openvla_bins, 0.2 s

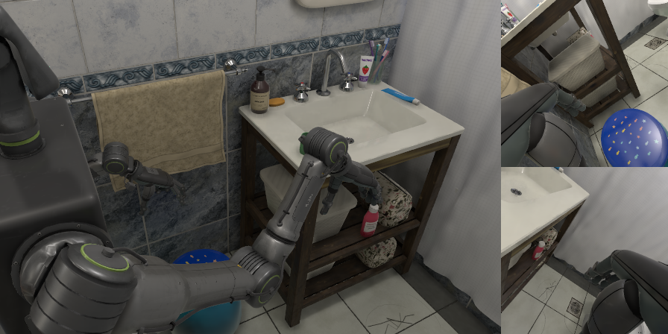R 252 93 1084, -2 81 59, 89 -25 38, 114, tips 18 -13 147, 25 124 148, 5 125 149, -15 125 145, -33 123 122. L -294 130 1369, -2 81 59, -89 25 -38, 114, tips 18 13 147, 28 -124 148, 8 -124 149, -12 -47 79, -26 -46 71. Camera 1558, 2 -81 -59

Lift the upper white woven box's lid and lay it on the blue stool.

128 140 137 128 128 128 255 128 128 128 128 128 128 128 128 128 128 128 128 128 128 128 127 139 136 128 128 128 255 128 128 128 128 128 128 128 128 128 128 128 128 128 128 128
